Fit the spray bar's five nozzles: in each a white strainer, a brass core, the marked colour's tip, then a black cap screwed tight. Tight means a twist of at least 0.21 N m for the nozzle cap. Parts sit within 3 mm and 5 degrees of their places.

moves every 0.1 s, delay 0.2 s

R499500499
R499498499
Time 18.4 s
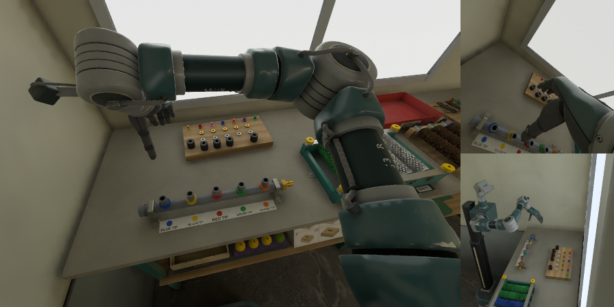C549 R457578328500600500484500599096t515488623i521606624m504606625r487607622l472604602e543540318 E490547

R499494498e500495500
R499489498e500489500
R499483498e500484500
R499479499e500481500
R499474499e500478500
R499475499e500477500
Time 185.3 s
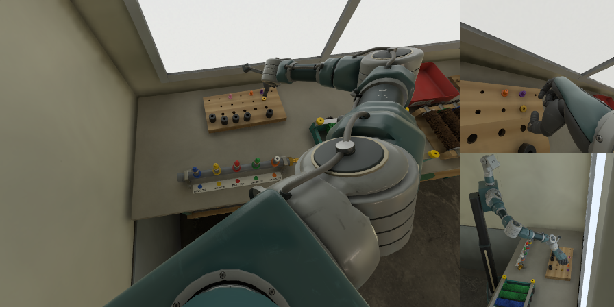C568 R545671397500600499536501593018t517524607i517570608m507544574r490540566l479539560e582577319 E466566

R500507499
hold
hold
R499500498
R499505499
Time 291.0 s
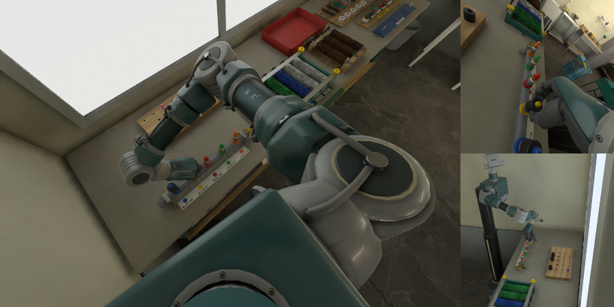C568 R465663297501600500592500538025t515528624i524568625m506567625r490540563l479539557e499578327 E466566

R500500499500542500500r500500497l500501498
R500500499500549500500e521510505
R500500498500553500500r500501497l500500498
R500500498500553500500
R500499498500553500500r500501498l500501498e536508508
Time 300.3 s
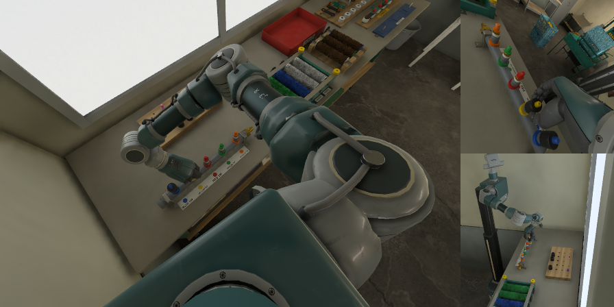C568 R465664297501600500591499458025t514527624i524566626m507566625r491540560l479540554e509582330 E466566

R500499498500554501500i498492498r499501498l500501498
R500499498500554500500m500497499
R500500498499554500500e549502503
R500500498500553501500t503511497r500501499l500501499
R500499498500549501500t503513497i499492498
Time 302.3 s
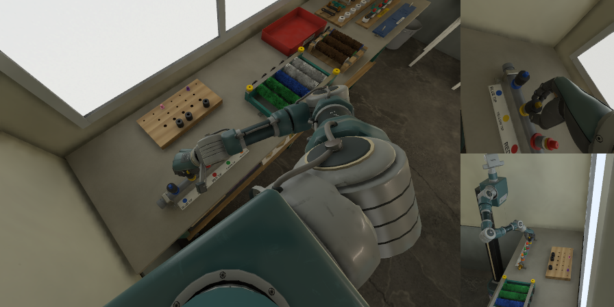C568 R464664296500600499404500526025t513526624i524566626m506566625r490543556l478542551e566604314 E466566

R499500497501551500500
R499500497501552500500e466541462
R499500497501548499500
R499500497501540499500
R499500497500526499500
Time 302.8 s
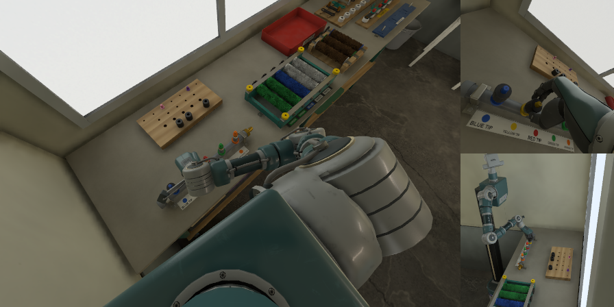C568 R464664296499600500461500592025t514527624i524566626m506566625r490543556l478542551e552625296 E466566

R499500497500512499500
hold
hold
R499500497501499499500t504510497i498492498m500496498
R499500497500498499500t501503500i499498500m500499500
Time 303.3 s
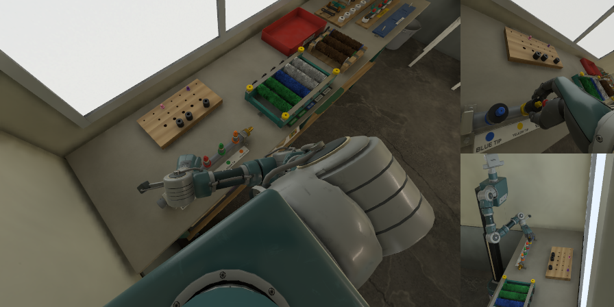C568 R464664296499600500491500600025t514527624i524567626m506567625r490543556l478542551e547629290 E466566

Rt500499500i500501500m500501500
Rt500498500i500501500m500501500
Rt500498500i500501500m500502500
R499500498501497500500t500497500i500502500m500502500
R499500499501484500500t500494500i500506499m500506500r500499502l500499501e514489516
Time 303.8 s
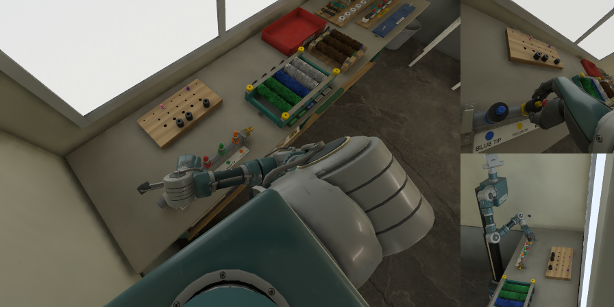C568 R464664296500600500490500599029t514525624i524569626m505569625r490543556l478542551e547629290 E466566

R500500499500469500500t501492500i500509499m501510500l500499504
R501499500500456499500t501494500i500506500m501508500r500498506l500499503
R500499500500449499500m501503500r500499504l501499505e536461540
R500499499500446500500m500499500l500500503
R499499499499445500500r500500502l500500503
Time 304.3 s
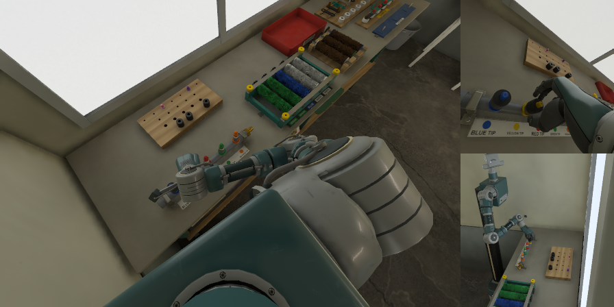C568 R464664296500600501435500576046t515517624i524577626m506579625r490541561l478540555e559617304 E466566

R499499498499446500500r500500502l500500502e514452538
R499499499499448500500r500500502
R499499499499452501500r500500502
R499498500500456501500r500500502l501500501
R499499500500460501500r500500502
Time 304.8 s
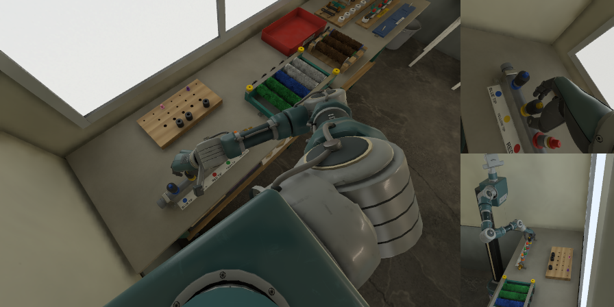C568 R464665296500600500400500491045t515517624i524577626m506577625r490541564l478540558e564594322 E466566

R498499500500463500500
R498499500500463500500l500499501
R499499499500462500500
R500500498500458500500
R500500498500453499500
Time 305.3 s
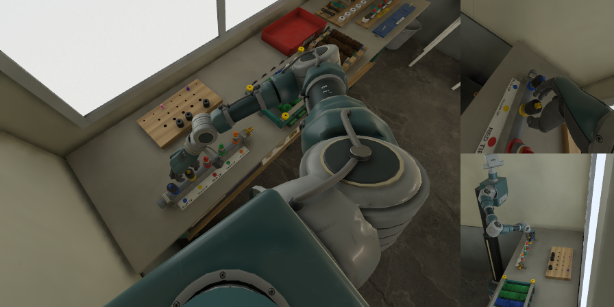C568 R464664296500600500425500434045t515517624i524577626m506577625r490541566l479539559e551581333 E466566

R499499498500449499500
R498499498500446500500e453503501
R499500498500445500500
R500500498500445499500
R500500498501445499500e449496493
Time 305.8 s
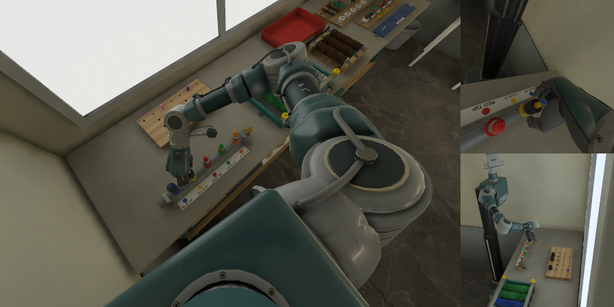C568 R464664296499600499515500401045t515517624i524577626m506577625r490541566l479539560e530582334 E466566

R500500498501444500500
R500500499501444500500e456493490
R500500499501445499500
R500500499502445500500e465489490
R500500498501446500500
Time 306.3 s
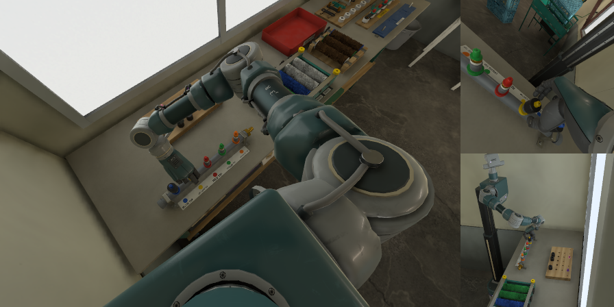C568 R465664297500600499592499460045t515517624i524577626m506577625r490541566l479539560e507580330 E466566

R500499499501452500500
R500500499501460500500
R500500499501474500500
hold
R500499498500498500500
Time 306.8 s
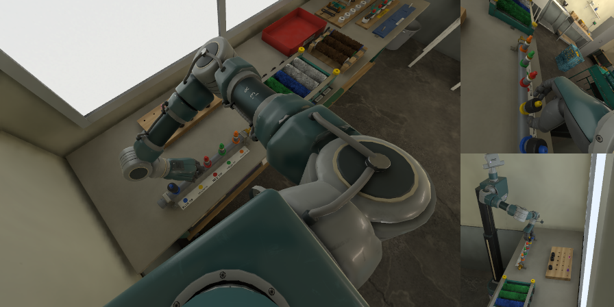C568 R465664297500600500594500535045t515517624i524577626m506577625r490541566l479539560e496575327 E466566

hold
Ri499498499m500499500
R499500499t500505500i499493499m500495500
Rm500495500
Rt500505500m500495500
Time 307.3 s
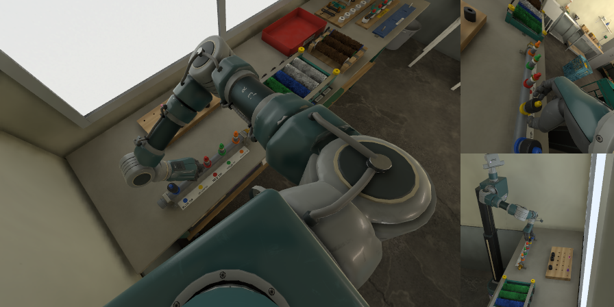C568 R465664297500600500592500539040t515519624i523573625m506574625r490541566l479539560e496575327 E466566

Rt500504500i500496500m500495500
Rt500504500m500495500
Rt500504500i500501500m500495500
Rt500504500i500502500m500497500
Rt500504500m500500499
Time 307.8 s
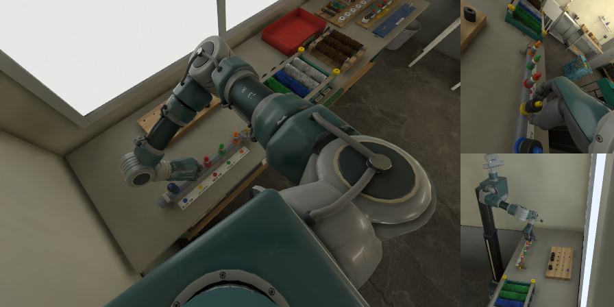C568 R465664297500600500592500539029t515525624i523570625m506568626r490541566l479539560e496575327 E466566

Rt500504500m500500499
Rt500500499m500498499
Rt500506498i500497499m500494498r500500499l500500499
Rt501510497i500494499m500492498r500500497l501500497
R500500499500509500500t501511498e501500501
R500500499500523500500t501512497m500493498r500500497l501501497
R500500499500537500500t501514496i499495499m500492497r500500497l501501497
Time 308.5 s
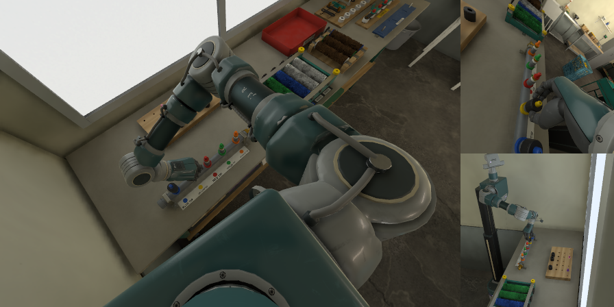C568 R465664297500600500594500534025t515528624i524569625m506568625r490541563l479539557e496575327 E466566

R500500499500546500500t502516496i499494499m499490497
R500500498500551500500r500500497l500500498e524510507
R500500498500552500500l500500498
R500500498499552500500t502519494i499493498m500490496r500501497l500500498
R500500498499552500500t501516495i499494499m500491497l500501498e538508509
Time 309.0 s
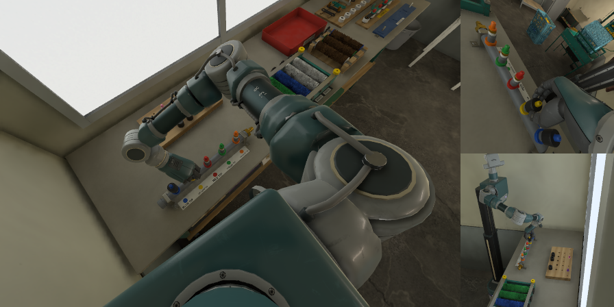C568 R465664297500600500589500454024t516529624i524569625m506567625r490541559l479540554e508580330 E466566

R501500498500552500500t501519494i499493498m500490496r500501498
R500499497500552500500t501522493i499492498l500501499
R500499497500552501500t501524491i498491497m500488495r499501499l500501499e547502505
R500499497500551501500r499501499
R500499496499549501500
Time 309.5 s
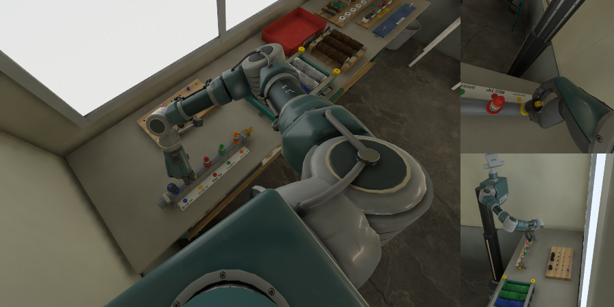C568 R464664296501600500513500401024t516529624i524568625m506566625r490542557l478541551e530583333 E466566

R499499496499545501500i499491498r500501499e540497499
R499499496500540501500
R498499496500535501500
R498499496500531501500
R499499496500528500500
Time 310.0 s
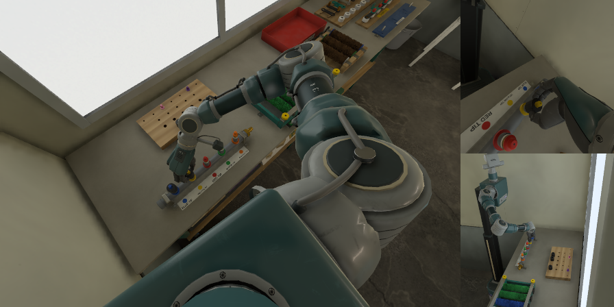C568 R464665296500600499433500425024t515528624i524568625m507566625r490543556l478542551e548581333 E466566

R498499496500527500500
R498499496501526501500
R499499496501525501500
R498499496501526501500
R498499496501527501500t504525491i499493498m499489496
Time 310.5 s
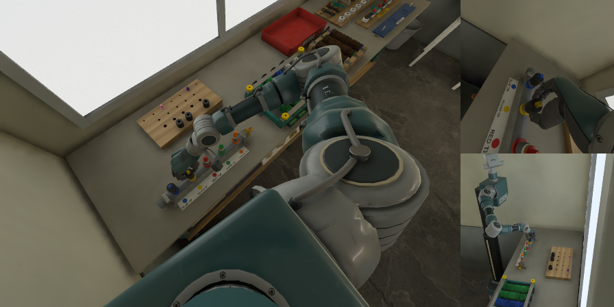C568 R464665296500600499406500466024t514528624i524567625m506566625r490543556l478542551e558584329 E466566

R498499497501528501500
R498499497501529501500
R498499497501530500500
R498499497501529500500e503524482
R498499498501528501500t507524492m500488495
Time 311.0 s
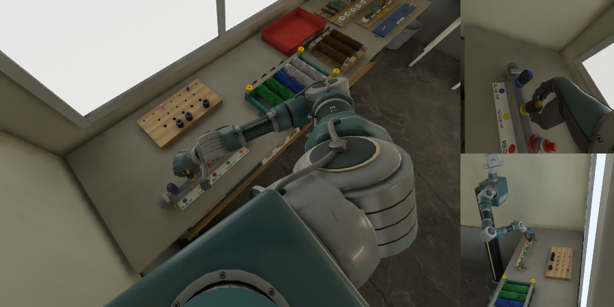C568 R464665296500600499401500513024t513529624i524568625m506567625r490543556l478542551e565598319 E466566

R498499498501526501500
R498499498501526500500
R498499498501526500500
R498499498501526500500t510524492m499487495e488521485
R499499498501526500500
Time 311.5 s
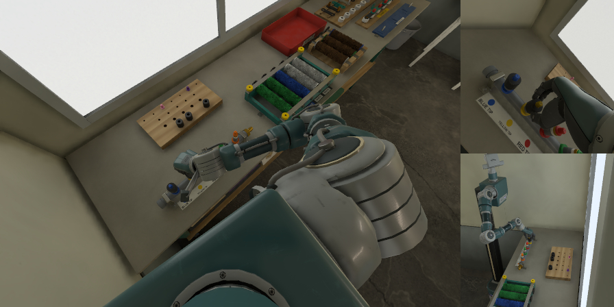C568 R464665296499600499419500558024t510529623i524567624m507568625r490543556l478542551e563610310 E466566

R499499499501525499500t513524492m499486495
R498499498501518499500
R498499498501509500500t515523492i497492498
R498499498501503500500
Rt517524492m499487495
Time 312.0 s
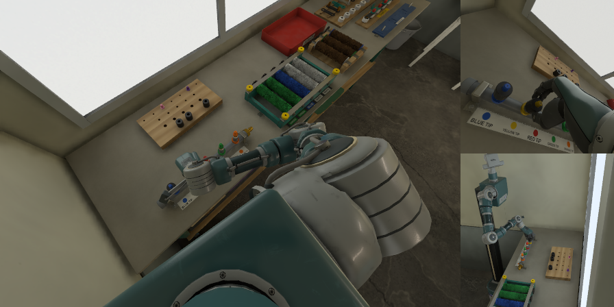C568 R464665296499600499443500582022t508530623i524567624m506567625r490543556l478542551e558618304 E466566

hold
R498499498501506500500t518524492
R498499498501513500500
R498499498501513500500t518524491i498491498
hold
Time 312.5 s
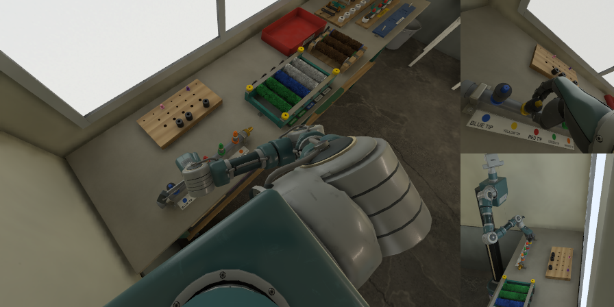C568 R464665296499600500450500587022t509530623i524568625m506567625r490543556l478542551e556620302 E466566

hold
R498499498500502499500t515523492
Rt509511498i498496499m500494498
R498499498501502500500t500499500i499500500m500500501
R498499498501502500500i500501500m500501500
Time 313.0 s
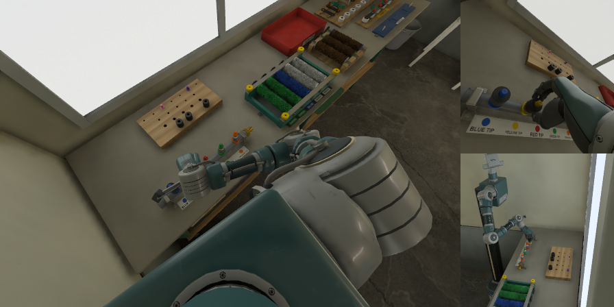C568 R464665296500600500455500590023t508530623i524568625m506567625r490543556l478542551e555621300 E466566

Rt501499500i500502500m500502500
Rt502498500i500502500m500502499
Rt502497500i500504500m500503500
Rt505489500i500509500m500509499r500499502l500499501
R500497499t506490501i500507500m500507500r500498506l501498505
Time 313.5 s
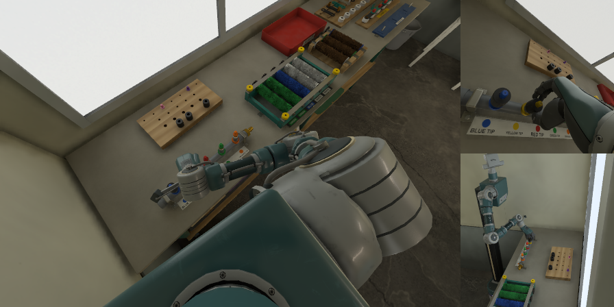C568 R464665296500600500457500590029t508526623i524571625m506570625r490543556l478542551e554622300 E466566

R500491499i500503500r500499505l500499504
R500484499500499500500r500499503l500499503e499495507
R499476500t501500500r500498503l501498503e497494510
R498471504500498500500t501500500r500498504l501498503
R493475519500496500500r500499503
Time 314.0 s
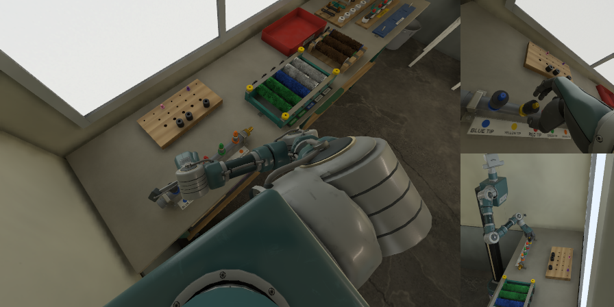C568 R464657297500600500456500590045t514517624i524577625m506577625r490540562l479539557e554621302 E466566

R489485535500493500500r500500502
R486495546501491500500l500501501
R486501548501491500500r500501501e505479522
R485504548500491500500r500501501l500501501
R485504548500490500500
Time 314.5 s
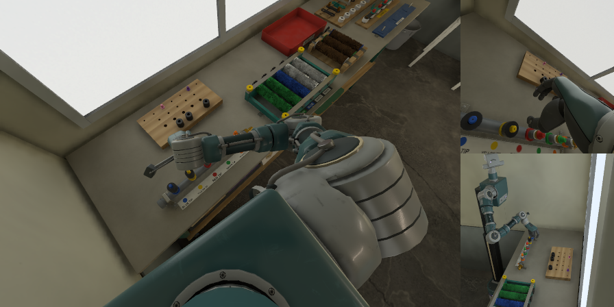C568 R459652315500600500445500584045t515517624i524577625m506577625r490540565l479539559e554612312 E466566

R485504547500490501500
R486504548500491501500
R486504548501491500500
R485506547501491500500e489486514
R486512544500491501500
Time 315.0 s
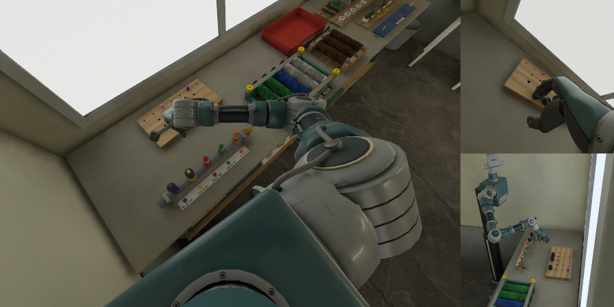C568 R451655341500600500431500573045t515517624i524577625m506577625r490540566l479539559e552605319 E466566

R488520540500492501500
R492528528501494500500
R495531515501497500500
R498527504
R500519499
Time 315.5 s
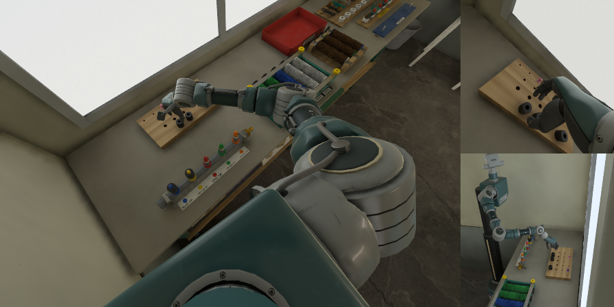C568 R446666360500600500423500564045t515517624i524577625m506577625r490540566l479539559e544603322 E466566

R501510498
hold
R499500499
hold
R499500498500499500500
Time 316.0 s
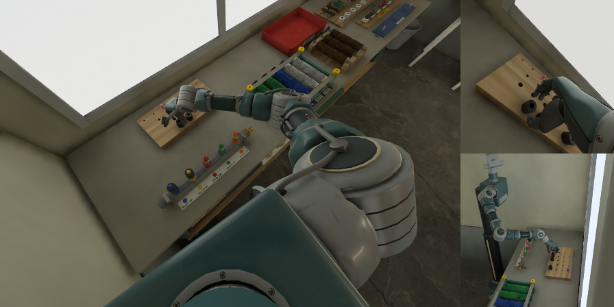C568 R446671360500600500423500564045t515517624i524577625m506577625r490540566l479539559e543605321 E466566

R499503499
R498507500
R498511499
R499512499
R500510499
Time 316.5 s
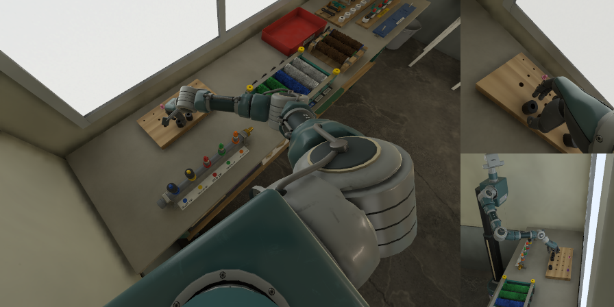C568 R445675360500600500422500563045t515517624i524577625m506577625r490540566l479539559e541606320 E466566

R500508498
R500505498
hold
hold
hold
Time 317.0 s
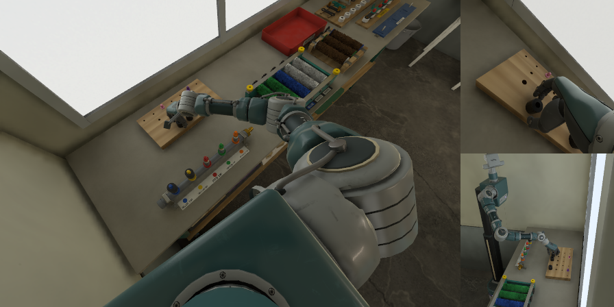C568 R445678360500600500422500563045t515517624i524577625m506577625r490540566l479539559e540607319 E466566

Rt500505500i499496500m500495500
hold
Ri500496500m500495500
Rt500504500i500496500m500495500
Rm500495500
Rt500503500i500496500m500495500
Rt500504500i500497500m500495500
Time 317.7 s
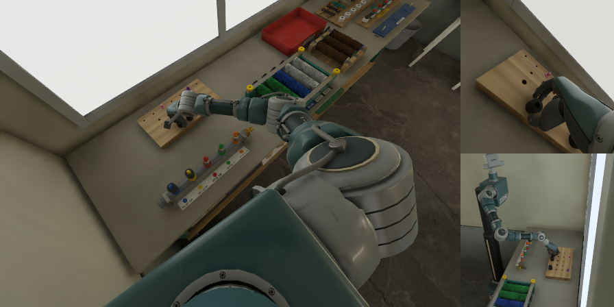C568 R445678360500600500422500563032t515523624i524570625m506569625r490540566l479539559e540607319 E466566

Rt500504500i500496500m500495500
Rt500499500i500497500m500499500
Ri500496500
Rt501505499i499500500m500497499
Rt501512498i500499500m500495498r500500498l500500498
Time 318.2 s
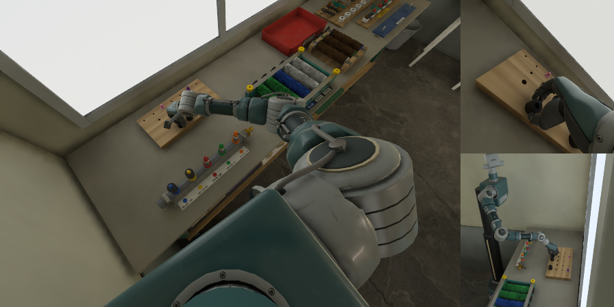C568 R445678361500600500422500563028t515523624i524566625m506566626r490540566l479539559e541607319 E466566

Rt501513497i500499499m500495498r500500497l501500497
Rt501511498i500497499m500495498
R500495499t500510498i499495499m500493498r500500497l501501497
R500488498r500500497
R500479498t500510498l500500498
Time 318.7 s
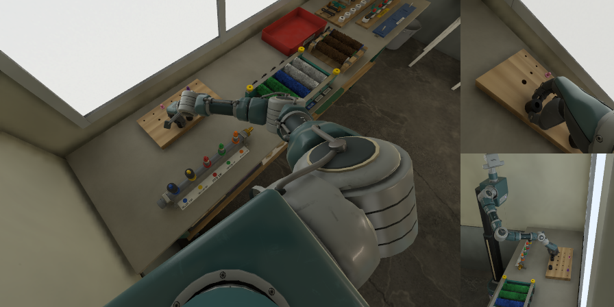C568 R445678360500600500422500563025t516526624i524567625m506565625r490540563l479539557e541607319 E466566

R499470497t500511498r500500497l500500498
R502462495500499500500l500500498e511484511
R506456490500496500500t500512497r500501497l500501498
R512459481500491500500t500513497i500495499l500501498
R518469470500487500500t500514496i499494498m500492497
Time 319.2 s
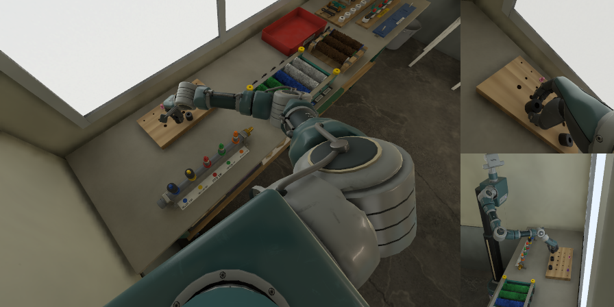C568 R446661359499600500421499561025t515526624i523567625m506565626r490540559l479540553e547601323 E466566

R524481463500484499500r499501498l500501499
R526490461500482499500
R525494461500482500500
R525496461499482500500r500502499
R525496461499482500500
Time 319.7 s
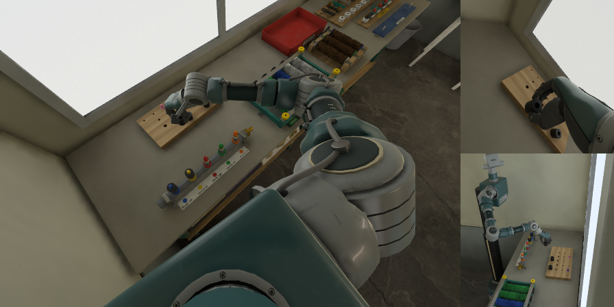C568 R458651341499600501407499537025t515526624i523566625m506565626r490542556l478542551e563593323 E466566

R525496461500482500500
R525496460500483499500e525481496
R525496460499483499500
R524497463499483500500
R523502466499484500500
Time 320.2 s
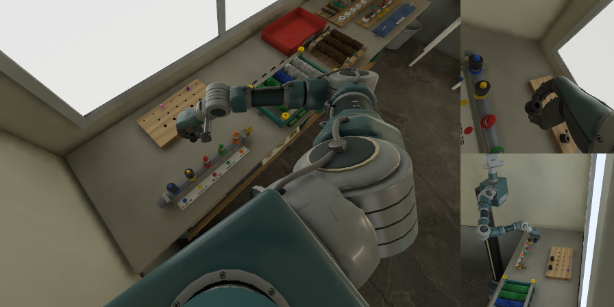C568 R470649323500600501400500508025t515526624i523566625m506565626r490543556l478542551e577585320 E466566

R518506473500488500500
R510509483500493499500
R504509491500496499500
hold
hold
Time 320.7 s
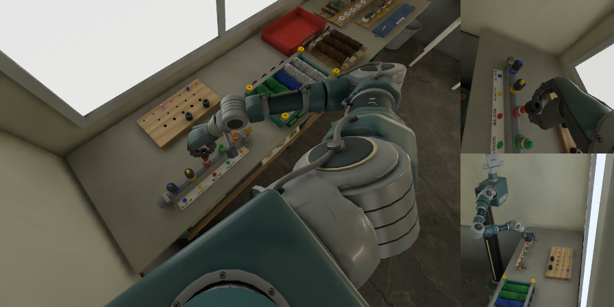C568 R479651310500600500401500487025t515526624i523566625m506565626r490543556l478542551e582582318 E466566

hold
hold
R498504500501500501500
R497509501502500502500
R498512500
R499511499
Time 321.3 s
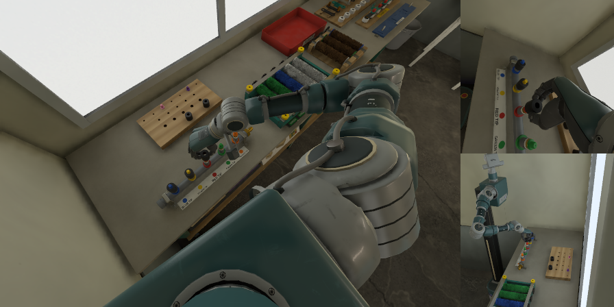C568 R479653310499600501401499486025t515526624i523566625m506565626r490543556l478542551e582583318 E466566

R499511498
R499510498
R500510498
R500510499
R500509498
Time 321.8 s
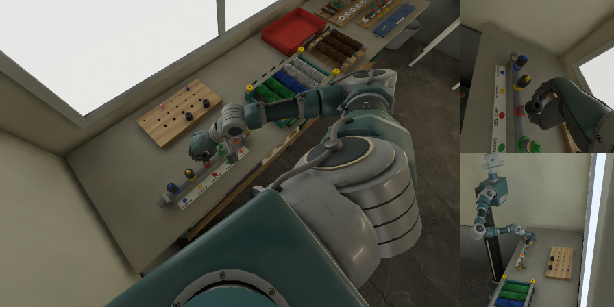C568 R479660310498600502401498486025t515526624i523566625m506565626r490543556l478542551e581586317 E466566

R500507498
R500505498
R499504499499500499500
hold
R500500499499502499500
